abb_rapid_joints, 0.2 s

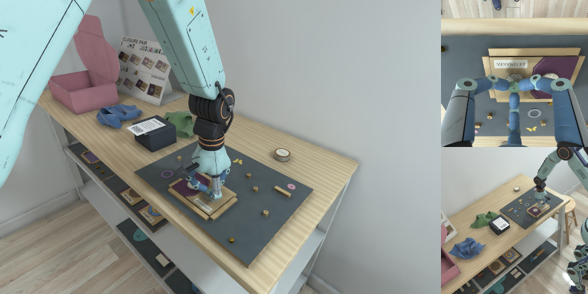R joints 8 29 114 2 29 -50, 428 -60 41, 0 0 -100, 76 65 0, 18, tips 0 -18 132, 15 8 132, -14 8 132. Torso joints 274. Base. Camera 3 -250 483, 78 31 -54, 39 -92 3
MoveAbsJ [7.6,29.0,113.7,2.1,29.4,-49.6], vmax, fine, tool0;
g_MoveTo 17.9;
Set_thumb [0.0,-17.6,132.2];
Set_index [14.7,7.9,132.4];
Set_middle [-14.4,8.2,132.4];
Set_torso [273.6];
Set_base [0.0,0.0,0.0];

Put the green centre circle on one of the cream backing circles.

MoveAbsJ [7.4,29.1,113.8,2.2,29.2,-49.4], vmax, fine, tool0;
g_MoveTo 3.0;
Set_thumb [0.0,-10.1,127.7];
Set_index [3.3,1.9,124.4];
Set_middle [-3.8,1.8,124.9];
Set_base [-0.2,0.0,0.0];
